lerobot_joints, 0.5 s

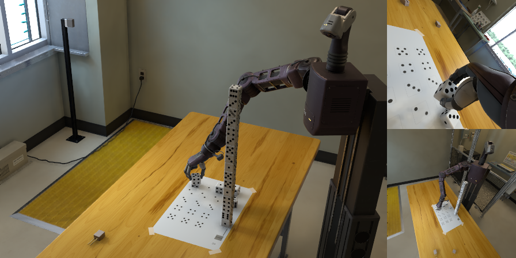R joints 58 45 -109 83 12 -33 90, 499 -217 96, 0 0 -100, 100 7 0, 33, tips 13 15 104, 20 60 106, 5 60 106, -8 34 48, -18 34 43. Torso joints 880. Base. Camera 661 1537 1261, -7 -88 -47, -100 7 2
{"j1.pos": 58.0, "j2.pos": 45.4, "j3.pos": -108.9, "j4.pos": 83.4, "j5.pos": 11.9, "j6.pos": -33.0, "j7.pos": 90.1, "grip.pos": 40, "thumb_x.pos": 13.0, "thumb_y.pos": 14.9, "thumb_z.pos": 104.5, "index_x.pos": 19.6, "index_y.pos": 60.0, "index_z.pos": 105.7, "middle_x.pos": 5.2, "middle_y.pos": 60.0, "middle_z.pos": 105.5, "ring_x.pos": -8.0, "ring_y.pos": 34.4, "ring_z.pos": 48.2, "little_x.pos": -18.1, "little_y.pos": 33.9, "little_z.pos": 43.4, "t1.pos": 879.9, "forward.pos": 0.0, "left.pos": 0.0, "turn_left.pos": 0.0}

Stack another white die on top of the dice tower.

{"j1.pos": 79.8, "j2.pos": 52.7, "j3.pos": -117.2, "j4.pos": 105.8, "j5.pos": 29.8, "j6.pos": -37.4, "j7.pos": 72.8, "grip.pos": 22, "thumb_x.pos": 13.0, "thumb_y.pos": 30.8, "thumb_z.pos": 101.5, "index_x.pos": 18.8, "index_y.pos": 51.9, "index_z.pos": 104.1, "middle_x.pos": 5.0, "middle_y.pos": 51.9, "middle_z.pos": 103.2, "ring_x.pos": -9.0, "ring_y.pos": 35.5, "ring_z.pos": 47.1, "little_x.pos": -18.1, "little_y.pos": 35.1, "little_z.pos": 42.3, "t1.pos": 881.2, "forward.pos": 0.0, "left.pos": 0.0, "turn_left.pos": 0.0}
